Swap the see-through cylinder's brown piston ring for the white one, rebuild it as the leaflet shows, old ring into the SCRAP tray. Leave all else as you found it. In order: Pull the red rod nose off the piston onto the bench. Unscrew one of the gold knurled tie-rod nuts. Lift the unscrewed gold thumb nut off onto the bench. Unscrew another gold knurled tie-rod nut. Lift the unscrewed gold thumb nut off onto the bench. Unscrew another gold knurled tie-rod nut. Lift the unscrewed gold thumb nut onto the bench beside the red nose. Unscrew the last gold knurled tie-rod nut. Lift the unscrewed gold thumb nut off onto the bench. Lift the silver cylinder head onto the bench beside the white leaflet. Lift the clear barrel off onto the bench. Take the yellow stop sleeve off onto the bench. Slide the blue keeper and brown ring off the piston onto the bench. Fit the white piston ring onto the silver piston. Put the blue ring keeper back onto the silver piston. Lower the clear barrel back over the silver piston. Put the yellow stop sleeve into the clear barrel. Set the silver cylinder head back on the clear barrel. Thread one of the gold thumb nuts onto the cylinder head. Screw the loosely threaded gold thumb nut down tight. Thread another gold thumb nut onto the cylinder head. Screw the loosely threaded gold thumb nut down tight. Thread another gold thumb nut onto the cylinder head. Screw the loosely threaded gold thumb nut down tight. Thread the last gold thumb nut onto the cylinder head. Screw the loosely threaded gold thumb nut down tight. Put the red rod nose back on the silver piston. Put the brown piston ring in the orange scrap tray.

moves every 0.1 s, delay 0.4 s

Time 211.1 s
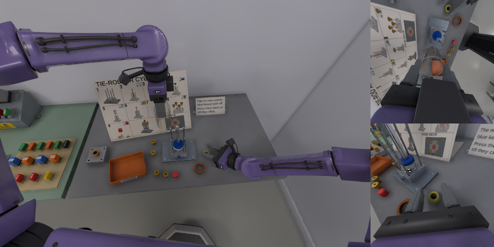C552 R525660339432546557564500577044e615575281 L484597344500600500509500400057e416530296 E506551

hold
hold
hold
L500514500
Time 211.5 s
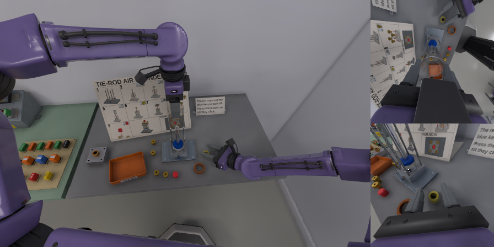C552 R525660339432546557564500577044e615575281 L494596343500600500509500400057e424528298 E506551

L500528500
L499542500
L499546500e500518512
L500548500e501520513
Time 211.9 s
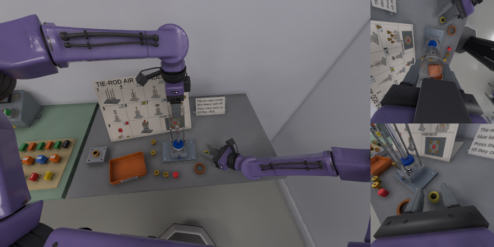C552 R525660339432546557564500577044e615575281 L494597342500600500508500400057e424529298 E506551

L500547500e502520513
L500542499e503517511
L500536499e503515509
L500527500e503512507
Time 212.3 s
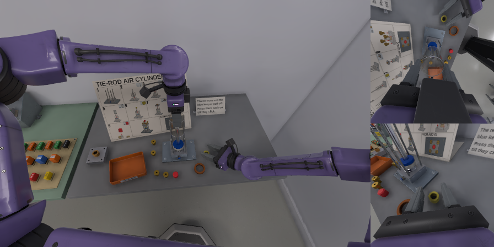C552 R525660339432546557564500577044e615575281 L494610342500600500508500400057e424533301 E506551

L500520500
L500515500
L500514499
L500514499
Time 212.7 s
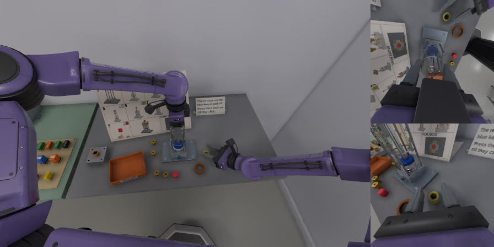C552 R525660339432546557564500577044e615575281 L494626342500600500508500400057e425540306 E506551

L500514499
L499514500
L500513500
L500509500
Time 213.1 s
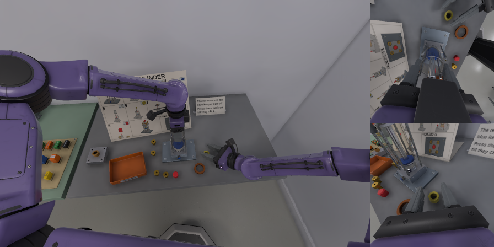C552 R525660339432546557564500577044e615575281 L494633342500600500508500400057e426543308 E506551

hold
hold
L500500500500499500513
hold
